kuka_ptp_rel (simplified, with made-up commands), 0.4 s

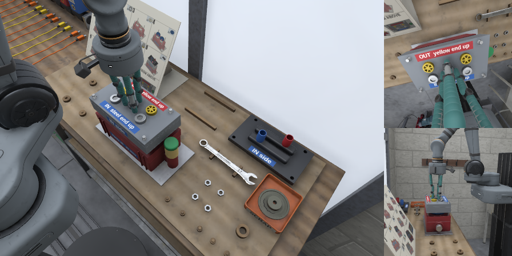R joints -31 39 1 141 -12 44 -49, 406 48 1042, 1 0 -100, 48 -88 1, 29. Torso joints 835. Base. Camera 155 -365 1560, 46 37 -81, 65 -76 2

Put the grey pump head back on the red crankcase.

PTP_REL {A1 -4.78, A2 7.46, A3 4.83, A4 0.31, A5 1.70, A6 -6.06, A7 -1.01}
GRIP(0.3)
SET_torso({t1 0.8})
